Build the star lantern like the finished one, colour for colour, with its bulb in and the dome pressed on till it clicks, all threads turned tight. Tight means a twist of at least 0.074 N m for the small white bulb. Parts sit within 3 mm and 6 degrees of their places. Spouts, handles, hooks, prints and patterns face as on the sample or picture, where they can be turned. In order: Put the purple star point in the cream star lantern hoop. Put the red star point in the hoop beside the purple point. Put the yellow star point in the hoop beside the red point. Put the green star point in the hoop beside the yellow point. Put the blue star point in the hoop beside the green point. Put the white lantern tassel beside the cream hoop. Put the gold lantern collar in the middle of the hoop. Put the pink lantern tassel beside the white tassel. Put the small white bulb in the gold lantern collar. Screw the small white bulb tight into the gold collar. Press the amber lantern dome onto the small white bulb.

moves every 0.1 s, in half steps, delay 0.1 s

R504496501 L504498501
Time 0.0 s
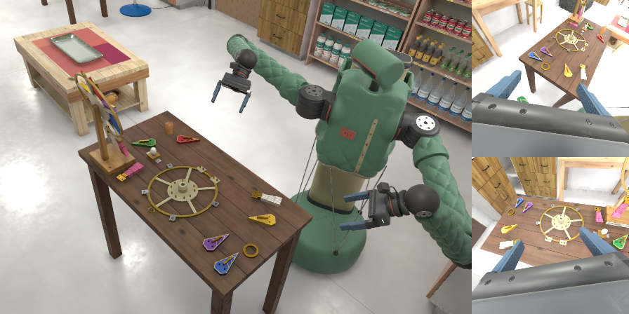C542 R511716565467560427407490534110e525724725 L601713434422558523531504595110e731769446

R504494501 L504494501
R504486501e493488494 L504486501e496490501
R501476502e493476494 L501476502e496480501
R501464502e495462495 L503464503e496468501
R503456503e493456494 L503456503e494462500
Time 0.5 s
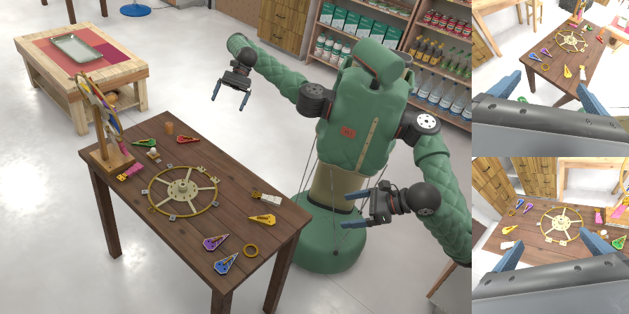C542 R511712566467560427406491534110e525720725 L601709434422558523531504595110e731764446

R504446501e490452491 L504446501e494454498
R504442501e487454488 L502444501e492450498
R502452501e490456491 L502452501e494458498
R502456501e491458493 L502456501e494462500
R502458501e493458494 L504460501e496464501
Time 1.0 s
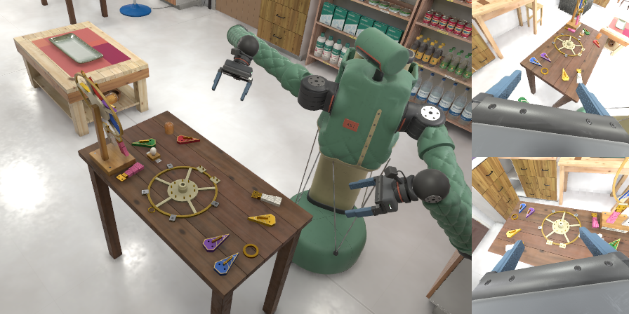C542 R511699565467560427406491534110e524709725 L601697434422558523531504595110e731753445

R504456501e491458493 L504458501e496464501
R503454503e491456493 L503456503e496460501
R503452503e491454493 L503454503e494458500
R502450501e493450494 L504450501e496454501
R504456501e493452494 L504454501e496458501
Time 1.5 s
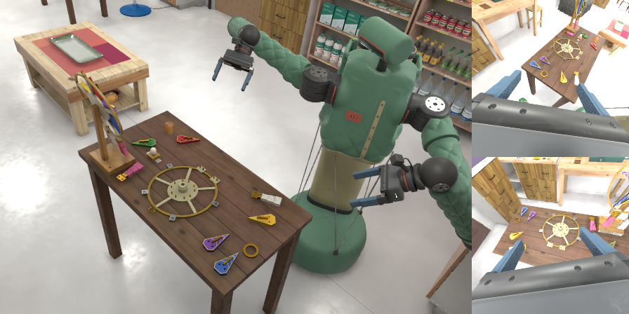C542 R511688566467560427406491534110e524698725 L602686434422558523531504595110e731742445

R504450501e491452493 L502450501e494454500
R504448501e491450493 L501450502e494454500
R504450501e491450493 L503450503e496454501
R503450503e493450494 L504450501e496456501
R503450503e493450494 L504450501e494456500
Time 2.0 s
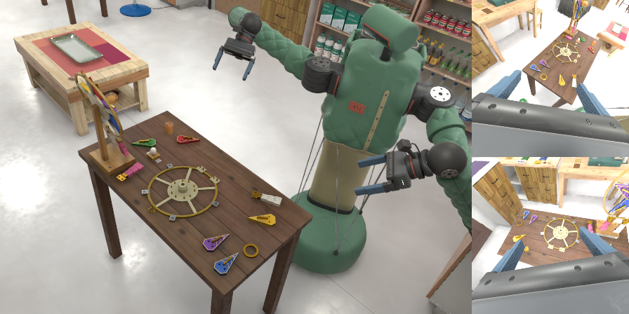C542 R511676565467560427406491534110e524686725 L601674434422558523531504595110e731730445

R502448501e492448492 L504448501e494454500
R502454501e492452492 L504454501e496458501
R504452501e492454492 L504454501e496456501
R503452503e493454494 L503454503e496458501
R503458503e495454495 L503458503e496462501
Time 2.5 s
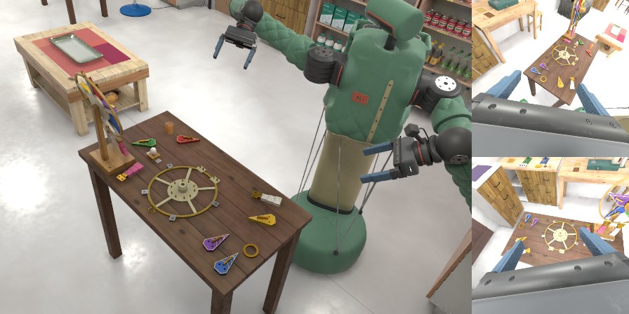C542 R511664565467560427406491534110e524674725 L601662434422558523531504595110e731718445

R503472503e497460497 L504472501e498472501
R504482501e493474494 L504482501e498482501
hold
hold
L502496501
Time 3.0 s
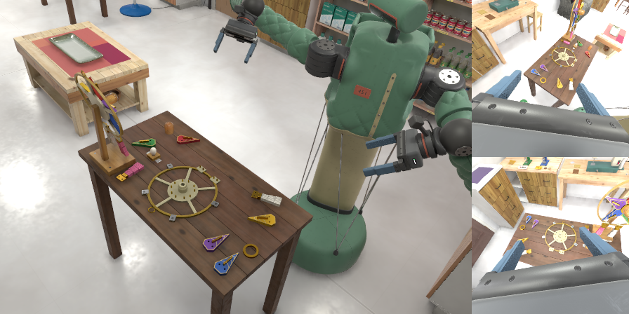C542 R511661565467560427406491534110e525669725 L602659434422558523531504595110e732714446

hold
hold
B500498498
B498493492
B496484484
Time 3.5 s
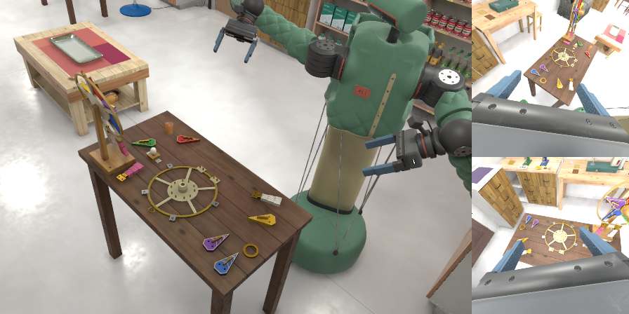C542 R510661567466560427407490535110e525669727 L600658434422558524532504595110e729714446

B494475475
B491466466
B489459458
B488454453
B487450448
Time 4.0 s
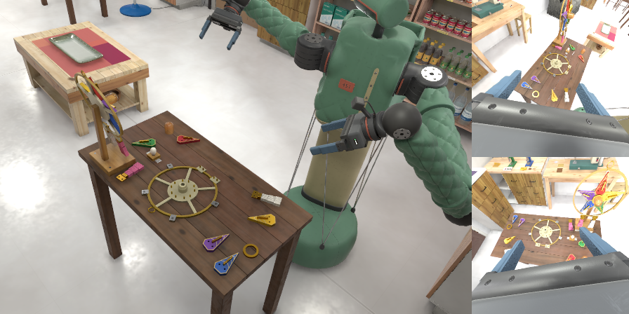C542 R487661605456560433413491548110e527669757 L556658461426558535546504589110e692713451

B486448446
B485448445
B485449446
B486451448
B488455453
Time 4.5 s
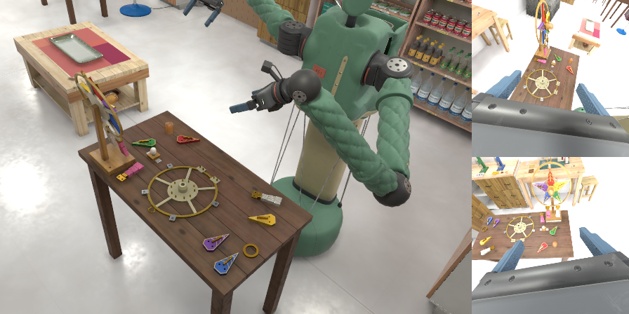C542 R469661653445560441422491562110e535669799 L513658499434558547560504580110e640714468

B490461460
B492469468
B494478478
B497487486
hold
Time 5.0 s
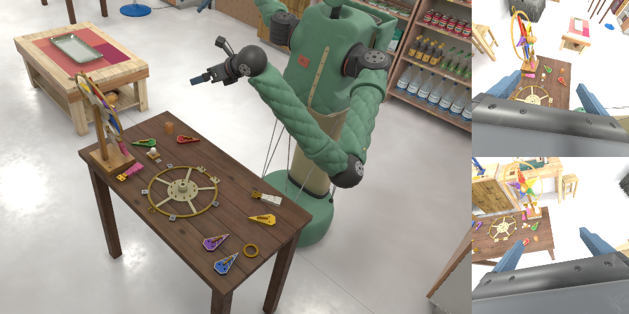C542 R462661683440560447429491570110e541668821 L490658525439558554568504573110e614714481

hold
hold
hold
hold
hold
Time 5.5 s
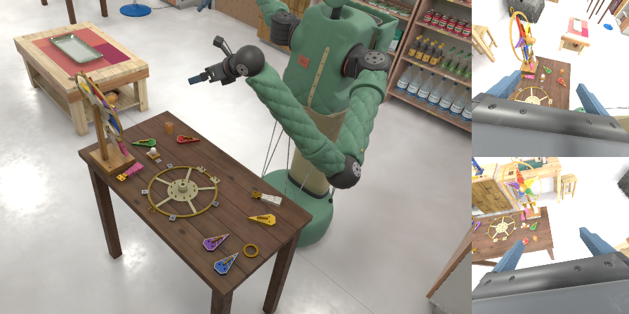C542 R462661682440560447429490570110e543669822 L490658525439558554568504573110e613713481

hold
hold
hold
hold
R502500499502498501500 L504502499501498498500
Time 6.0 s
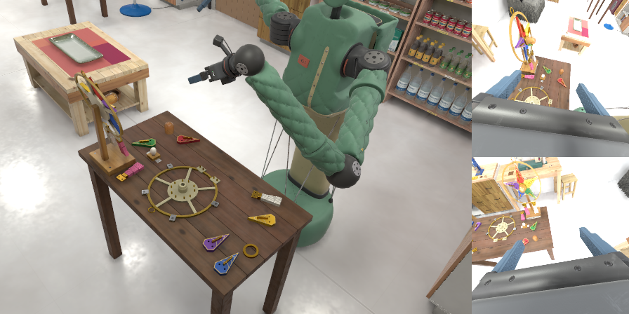C542 R462661682440560447429490570110e542669821 L490658524439558554568504573110e613714481

R501506496504496501500 L505510495499496496500
R495518488512492503500 L509530484501492490500
R490532476519486505460 L510550470500486484460
R484546462527480507460 L513574454500480477460
R479556455529478508460 L516590444501476475460
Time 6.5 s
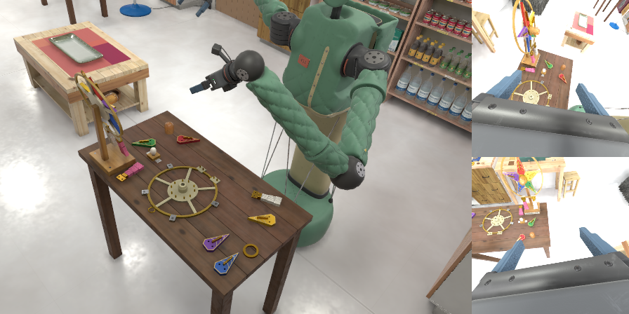C542 R459669676443565450422477559080e535666819 L491671517441566547559495581076e618715479

R476562452531476507460 L519596439501472475460
R478562452529474506460 L521596439501472475460
R478562452529474506460 L521594439498472477500
R480560453529474508462e401510452 L521596439498472477500e536522498
R482560453529472506500 L519594439498470479500e529522500
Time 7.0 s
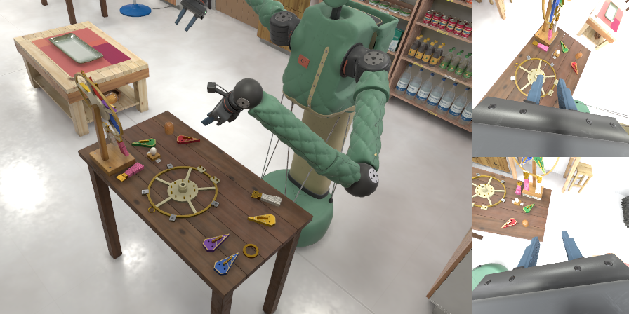C542 R453684665449574456414462535028e514664810 L495694503446577534537486592028e631720477

R482560452528472506500 L520596437498468479500
R484560452526472503500 L519594439497468481500
R489560451526470505500 L520594437497468481500
R491560452526470503500 L519592439497468482500
R493560452526470503500 L519592441496468484500
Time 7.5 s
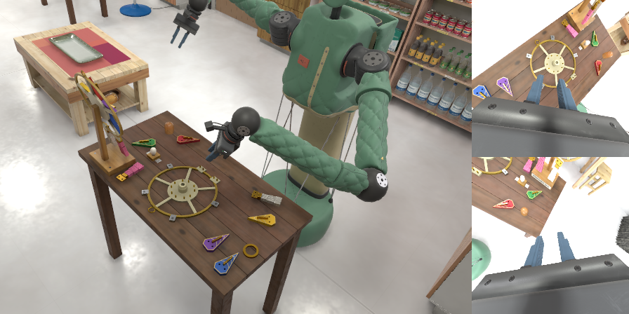C542 R448701653457582462411454501028e493669797 L499720487453587518507483598028e640724477

R494560453524470503500 L519592439494466486500
R498560454524468503500 L519594439494466486500
R501560452524468503500 L522592437493466488500
R503558453522468502500 L522592437494466490500
R507558452521468500500 L519590439494466490500
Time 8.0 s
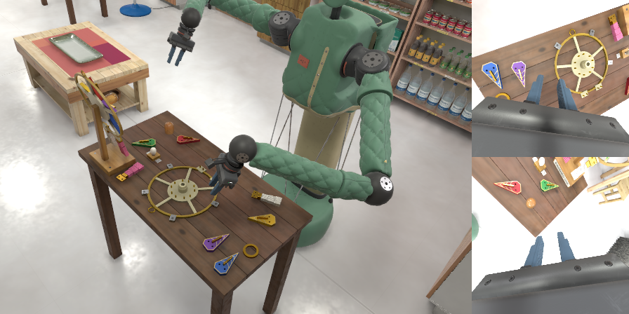C542 R447718640466589470417456466028e476680782 L503745471461592501476489596028e646729478

R509558453521468500500 L519592441492466492500
R511560453521466500500 L519588441490466493500
R513558454521466500500 L517590445491466493500
R517558453519466499500e452548425 L515584452493468496500
R520560452519466497500 L512576466492474498500
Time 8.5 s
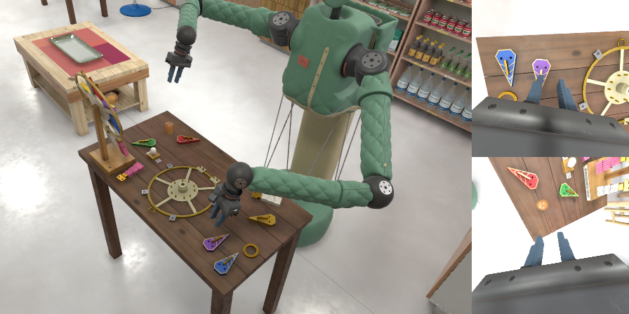C542 R449734628475594478431467435028e464692766 L507769456470594484447497585028e648736480

R522556452518466497500 L509554482494486498500
R525558453518464497500 L505530491496494499500
R527558454516464496500 L503510497
R527560454516464494500 L504502501
R530558452514464494500 L504498501
